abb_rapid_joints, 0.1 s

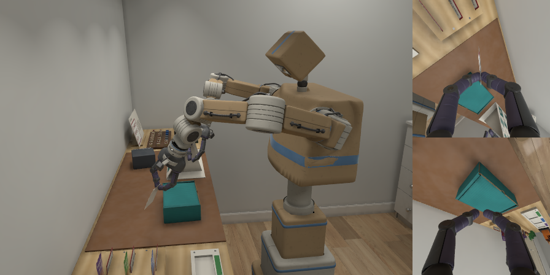R joints 104 30 -93 114 -67 -9 44, 441 -102 187, 38 34 -86, -66 75 0, 6, tips 0 -12 146, 0 11 147. L joints 115 32 -112 84 -55 10 -62, 564 210 218, 42 -27 -87, 76 -42 50, 0, tips 0 5 144, 0 -6 145. Torso joints 560. Base. Camera 489 1209 693, -8 -95 -30, -100 9 -3
T_ROB_R: MoveAbsJ [103.9,29.8,-92.7,114.3,-66.5,-9.2,43.6], vmax, fine, tool0;
T_ROB_R: g_MoveTo 6.1;
T_ROB_R: Set_thumb [0.0,-11.6,145.7];
T_ROB_R: Set_index [0.0,11.1,146.8];
T_ROB_L: MoveAbsJ [114.8,31.8,-111.9,83.6,-54.6,10.2,-62.1], vmax, fine, tool0;
T_ROB_L: g_MoveTo 0.0;
T_ROB_L: Set_thumb [0.0,5.5,144.4];
T_ROB_L: Set_index [0.0,-6.3,144.7];
Set_torso [559.7];
Set_base [0.0,0.0,0.0];

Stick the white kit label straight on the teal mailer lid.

T_ROB_R: MoveAbsJ [98.2,31.8,-94.9,106.7,-59.3,-12.0,31.1], vmax, fine, tool0;
T_ROB_R: g_MoveTo 5.7;
T_ROB_R: Set_thumb [0.0,-11.3,145.5];
T_ROB_R: Set_index [0.0,11.0,146.2];
T_ROB_L: MoveAbsJ [112.6,29.8,-110.8,84.2,-50.6,14.3,-69.5], vmax, fine, tool0;
T_ROB_L: Set_thumb [0.0,-10.0,135.4];
T_ROB_L: Set_index [0.0,12.6,134.2];
Set_base [-0.1,0.1,0.0];
